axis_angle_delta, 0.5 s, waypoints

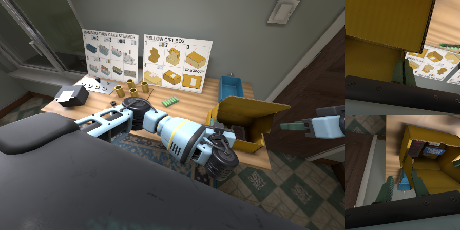R 490 -259 199, 48 24 -84, -50 86 -4, 40. L 483 -30 115, 93 14 -35, -15 99 -2, 2. Base. Camera 153 27 514, 58 23 -78, 37 -93 0

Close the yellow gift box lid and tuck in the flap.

right position: 8.2 1.1 6.0; rotation: -0.16 0.11 0.98 34.6; gripper: 7.6
left position: 0.1 0.0 -0.2; rotation: -0.08 0.98 -0.18 0.6; gripper: 0.0
base: 0.0 0.0 0.0
